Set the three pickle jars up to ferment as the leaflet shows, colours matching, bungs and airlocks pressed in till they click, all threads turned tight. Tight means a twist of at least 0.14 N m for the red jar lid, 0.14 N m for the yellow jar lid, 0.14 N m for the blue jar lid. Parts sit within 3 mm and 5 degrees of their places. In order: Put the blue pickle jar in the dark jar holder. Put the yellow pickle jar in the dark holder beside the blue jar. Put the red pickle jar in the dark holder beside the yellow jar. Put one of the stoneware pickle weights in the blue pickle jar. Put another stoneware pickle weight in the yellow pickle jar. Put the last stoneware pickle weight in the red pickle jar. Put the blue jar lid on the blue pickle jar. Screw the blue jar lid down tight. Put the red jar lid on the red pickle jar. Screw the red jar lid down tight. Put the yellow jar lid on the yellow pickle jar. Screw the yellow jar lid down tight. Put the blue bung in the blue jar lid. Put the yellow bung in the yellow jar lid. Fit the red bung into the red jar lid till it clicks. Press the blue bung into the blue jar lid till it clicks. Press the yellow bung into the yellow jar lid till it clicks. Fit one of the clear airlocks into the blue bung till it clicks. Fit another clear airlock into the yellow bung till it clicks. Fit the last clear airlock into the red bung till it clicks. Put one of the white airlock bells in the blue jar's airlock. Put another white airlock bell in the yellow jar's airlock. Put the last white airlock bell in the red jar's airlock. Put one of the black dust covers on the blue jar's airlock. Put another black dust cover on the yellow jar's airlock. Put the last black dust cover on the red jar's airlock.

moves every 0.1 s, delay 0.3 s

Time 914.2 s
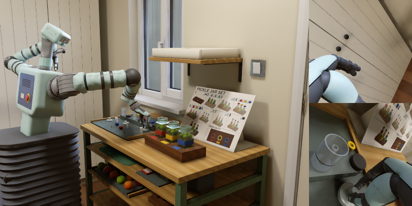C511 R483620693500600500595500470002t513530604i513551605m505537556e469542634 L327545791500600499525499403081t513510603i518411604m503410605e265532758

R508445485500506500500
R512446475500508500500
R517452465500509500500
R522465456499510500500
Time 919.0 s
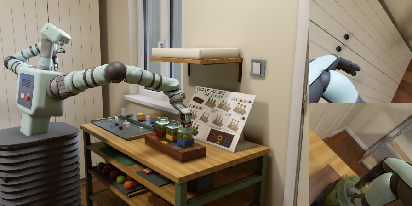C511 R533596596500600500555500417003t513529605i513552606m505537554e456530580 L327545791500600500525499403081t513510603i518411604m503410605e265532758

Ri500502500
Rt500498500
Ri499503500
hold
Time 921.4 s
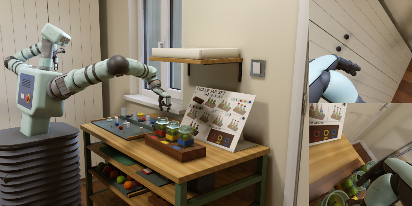C511 R509584638501600499575499433016t513519604i513559605m505536562e458524586 L327545791500600500525499403081t513510603i518411604m503410605e265532758

R468514553501484501500
R468514553501484500500
R467515552501484500500
R467515552500484501500
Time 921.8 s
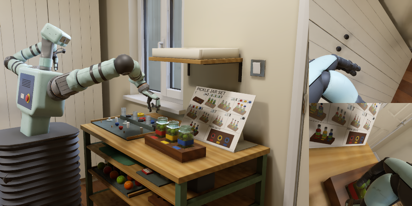C511 R495590661500600499588499452016t513519604i513559605m505536562e463524600 L327545791500600500525499403081t513510603i518411604m503410605e265532758

R468514552500485501500
R468514552501486501500
R467514552501487501500
R467514552501488500500
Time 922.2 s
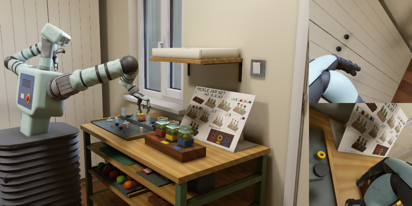C511 R481597685501600499597499474016t513519604i513559605m505536562e467526619 L327545791500600500525499403081t513510603i518411604m503410605e265532758

R468515552501489500500
R468515551501491501500
R469514548502494500500
R473513542502496500500
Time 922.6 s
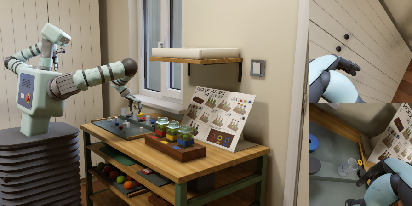C511 R467604708501600499600499493016t513519604i513559605m505536562e465530642 L327545791500600500525499403081t513510603i518411604m503410605e265532758

R478512534501497500500
R485511523501498500500
R491510512
R495506505
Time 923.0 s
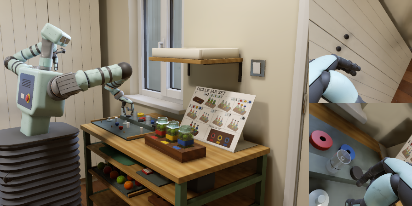C511 R455610729500600499600500501016t513519604i513559605m505536562e457536662 L327545791500600499525499403081t513510603i518411604m503410605e265532758

hold
hold
hold
hold
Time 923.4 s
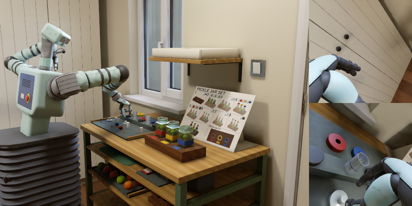C511 R451614734500600500600500502016t513519604i513559605m505536562e452540669 L327545791500600499525499403081t513510603i518411604m503410605e265532758

hold
R501498497
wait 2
R500499499
hold
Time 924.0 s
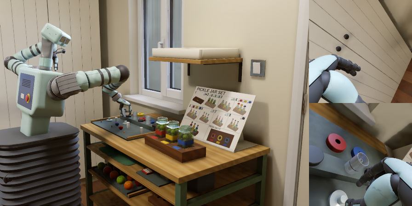C511 R452613734500600500600500502016t513519604i513559605m505536562e452540669 L327545791501600499525499403081t513510603i518411604m503410605e265532758

hold
R499503498
R498509497
R498513497e497507504
R499515498e497507504
R500513498
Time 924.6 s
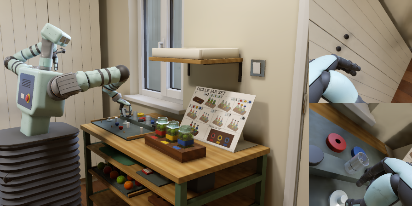C511 R452614734500600500600500502016t513519604i513559605m505536562e452541669 L327545791501600499525499403081t513510603i518411604m503410605e265532758

R499509498t500502500i500499500
R500503499t500504500i500497500
R500500499t500504500
Rt500504500i500497500
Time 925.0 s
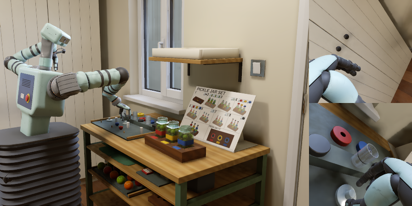C511 R451621734500600500600500502016t513519604i513559605m505536562e452544670 L327545791501600499525499403081t513510603i518411604m503410605e265532758

Rt500503500i500497500
Rt500503500i500497500
Rt500503500i500497500
Rt500503500i500497500
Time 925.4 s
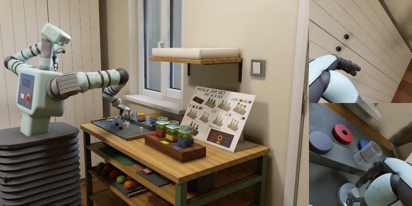C511 R451622734500600500600500502009t513524604i513556605m505536562e451545671 L327545791501600499525499403081t513510603i518411604m503410605e265532758

Rt500503500i500497500
Rt500504500i500496500
Ri500496500
Rt500501499i500499499
Rt500505498i501495498m500500498
Rt500506498m500500497
hold
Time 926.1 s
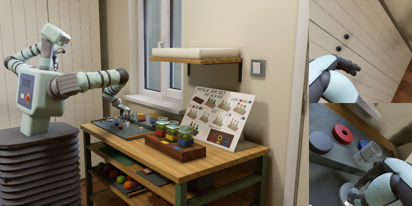C511 R451622734500600500600500502003t513528605i513552606m505536562e451545671 L327545791501600499525499403081t513510603i518411604m503410605e265532758

Ri500495499m500500497
Rm500500497
hold
Ri501494498m500500497
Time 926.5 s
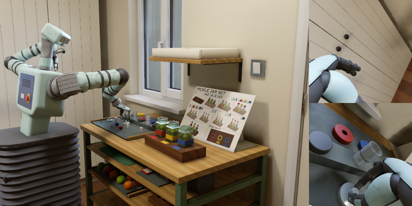C511 R451622734500600500600500502002t513529604i513551605m505536560e451545671 L327545791501600499525499403081t513510603i518411604m503410605e265532758

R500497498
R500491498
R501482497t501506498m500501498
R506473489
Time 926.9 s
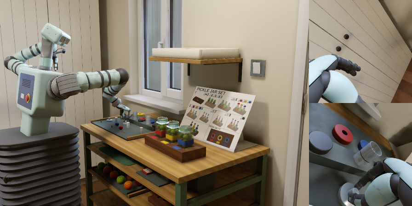C511 R451622734500600500600500502002t513529604i513551605m505537557e451545671 L327545791501600499525499403081t513510603i518411604m503410605e265532758

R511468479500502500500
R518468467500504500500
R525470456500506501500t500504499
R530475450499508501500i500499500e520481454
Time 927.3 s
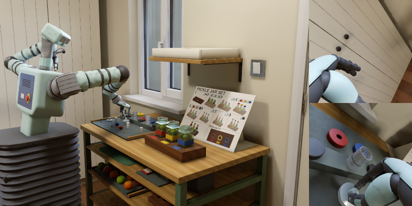C511 R452616732501600500600499502003t513529604i513551605m505537554e453539668 L327545791501600499525499403081t513510603i518411604m503410605e265532758

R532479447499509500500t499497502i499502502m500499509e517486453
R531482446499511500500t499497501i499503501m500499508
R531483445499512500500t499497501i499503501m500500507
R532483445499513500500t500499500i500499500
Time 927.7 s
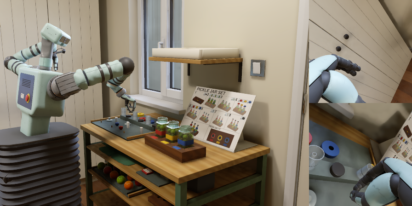C511 R463603714500600501600500494000t514534602i514546603m505538554e461529651 L327545791501600499525499403081t513510603i518411604m503410605e265532758

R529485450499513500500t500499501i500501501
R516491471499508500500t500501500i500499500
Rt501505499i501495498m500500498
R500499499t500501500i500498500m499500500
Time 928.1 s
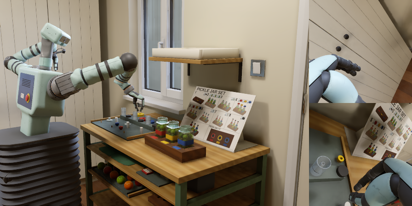C511 R477596690500600501597500477000t513531604i513549605m505537562e465523628 L327545791501600499525499403081t513510603i518411604m503410605e265532758

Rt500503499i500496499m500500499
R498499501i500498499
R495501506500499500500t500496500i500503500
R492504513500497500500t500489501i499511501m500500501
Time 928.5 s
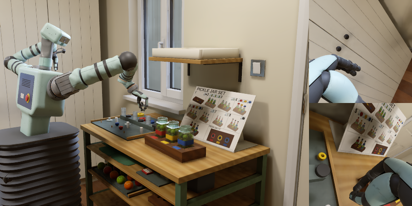C511 R481594683500600500595500470000t513534604i514546604m505537561e465521622 L327545791500600499525499403081t513510603i518411604m503410605e265532758

R487508521500494500500t500487501i499513501
R483511529500487500500
R479514536501479500500
R476515539501473500500
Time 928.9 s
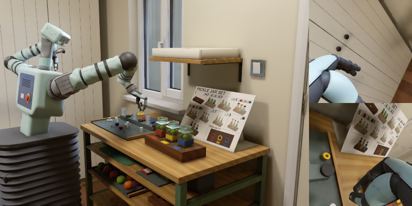C511 R479595687500600500596500472000t513530604i514549605m505537561e465522625 L327545791500600500525499403081t513510603i518411604m503410605e265532758

R476516539501470500500
R477516540501469500500
R476516540501470501500
R477515538501475501500
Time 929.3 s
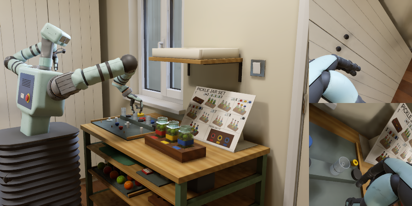C511 R470602703500600499600500501014t513521604i513558605m505537562e465526637 L327545791500600499525499403081t513510603i518411604m503410605e265532758

R480513533501483500500
R485510525501490500500
R491508515501495500500
R495505507
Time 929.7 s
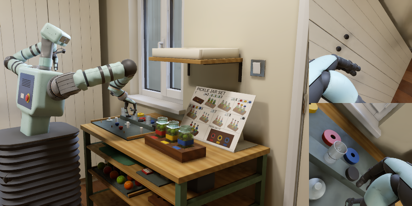C511 R460609721500600499590500543014t513521604i513558605m505537562e463533648 L327545791500600500525499403081t513510603i518411604m503410605e265532758

R498501502
hold
hold
R500504498
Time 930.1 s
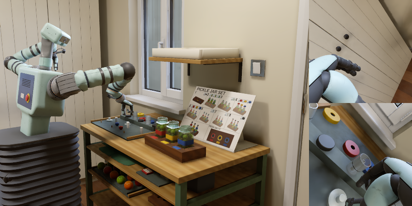C511 R455614729500600499586500551014t513521604i513558605m505537562e461537655 L327545791501600499525499403081t513510603i518411604m503410605e265532758

R500509497501500500500
R500513497
R499515498
R499513498
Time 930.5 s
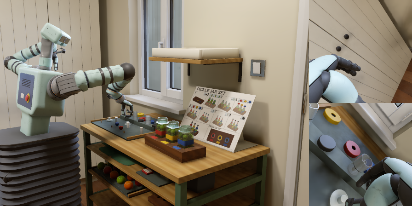C511 R455615729500600500586500551014t513521604i513558605m505537562e461537655 L327545791501600499525499403081t513510603i518411604m503410605e265532758

R500509498t500503500i500498500
R500504499t500505500i500496500
hold
Rt500504500i500496500
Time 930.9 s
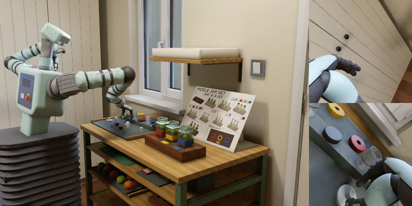C511 R455621729500600500586500551014t513521604i513558605m505537562e461542656 L327545791501600499525499403081t513510603i518411604m503410605e265532758

Rt500503500i500496500
Rt500504500i500496500
Ri500495500
hold
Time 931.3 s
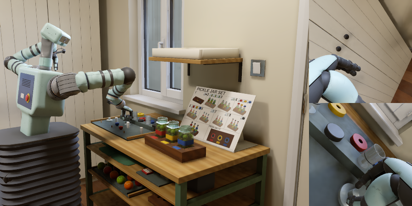C511 R455623729500600500586500551008t513525604i513554605m505537562e461543656 L327545791501600499525499403081t513510603i518411604m503410605e265532758

Rt500503499i501497499
Rt500506498i501494498m500500497
hold
Rt500507498i501493498
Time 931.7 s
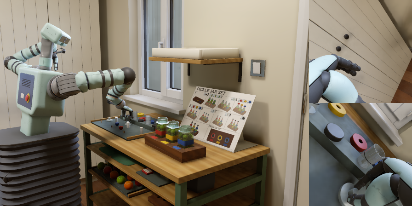C511 R455623729500600500586500551004t513527605i513551606m505537562e461543656 L327545791501600499525499403081t513510603i518411604m503410605e265532758

Rm500500497
hold
Rm500500497
R500497499
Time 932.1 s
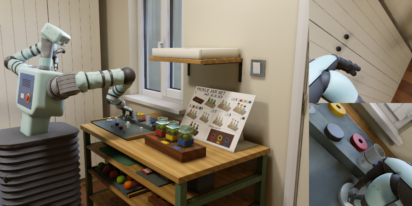C511 R455623729500600500586500551003t513528604i513550605m505537560e461543656 L327545791501600499525499403081t513510603i518411604m503410605e265532758

R500490498t501507498m500500498
R501483496
R504475490500501500500
R510469482500503500500e507482479
